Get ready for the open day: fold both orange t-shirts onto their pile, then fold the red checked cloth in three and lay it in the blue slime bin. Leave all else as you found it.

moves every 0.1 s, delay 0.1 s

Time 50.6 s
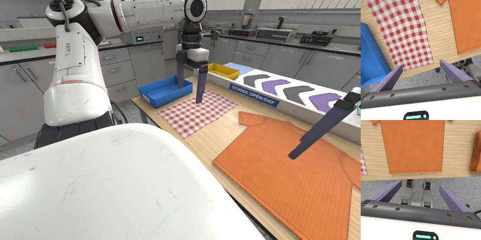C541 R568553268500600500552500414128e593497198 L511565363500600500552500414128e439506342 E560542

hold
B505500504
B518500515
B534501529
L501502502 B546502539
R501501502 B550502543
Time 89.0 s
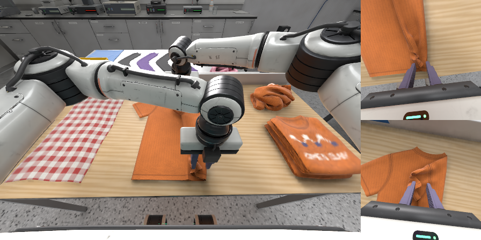C548 R503597365500596528600500502037e563520302 L519597287500600500600500502035e445530302 E500549

R499507501 L500506500
R499507501 L500508500
R498508501 L499508500
R498508501 L499508500e499500500
R499507501 L500507500
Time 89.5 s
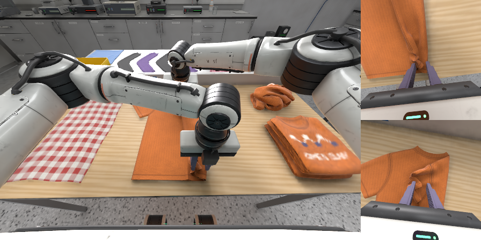C548 R502601365500596528600500502037e562522303 L519601287500600500600500502035e445531302 E500549

R499505501 L500505500
R499503501
hold
hold
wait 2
R500501499
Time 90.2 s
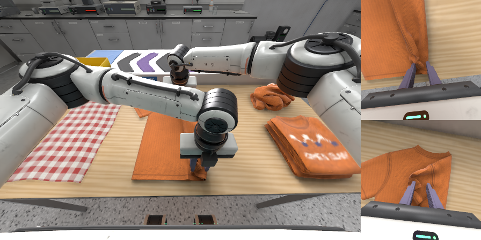C548 R501603366500596528600500502037e561524303 L519603287500600500600500502035e445531302 E500549

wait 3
R500501500500500500496 L500501500500500500496
hold
L500500500
hold
R500501500500500500496 L500500500500500500496
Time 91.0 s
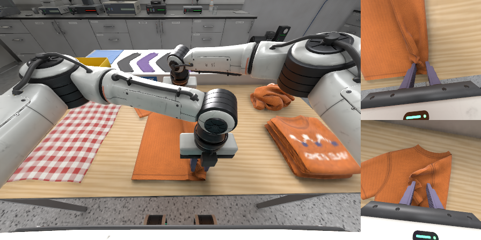C548 R501603365499596528600500502034e561524303 L519603287500600500600500502031e445532302 E500549

hold
R501501500500500500496 L500500500500500500496
hold
R501500501499500500496 L500500500500500500496
hold
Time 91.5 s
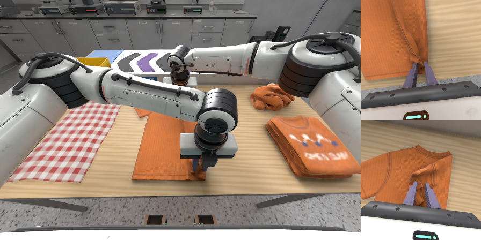C548 R501603365499596528600500502027e561524303 L519603287500600500600500502023e445531302 E500549

R500501500500500500496 L500500500500500500496
hold
R500500500500500500496 L500500500500500500496
hold
R500501500500500500496 L500501500500500500497
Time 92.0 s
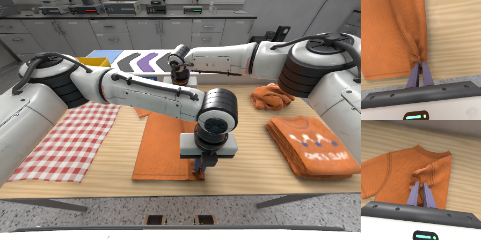C548 R501603365499596527600501502015e561524303 L519603287500600500600500502011e445531302 E500549

hold
R500500500500500500497 L500500500500500500497
hold
R500501501500500499497
hold
